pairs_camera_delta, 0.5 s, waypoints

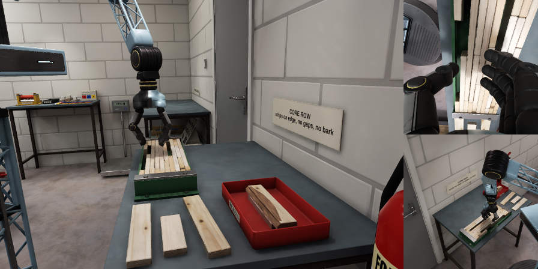R -179 15 957, 3 97 22, 98 -7 19, 42, tips 0 -34 176, 30 32 178, 0 32 178, -30 32 179. Camera 336, -3 -97 -22

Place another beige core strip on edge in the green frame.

position x=+4 y=+11 z=-35 grip=+9 thumb thumb_x=+0 thumb_y=-5 thumb_z=+0 index index_x=+0 index_y=+4 index_z=+0 middle middle_x=+0 middle_y=+5 middle_z=+0 ring ring_x=+0 ring_y=+5 ring_z=+0
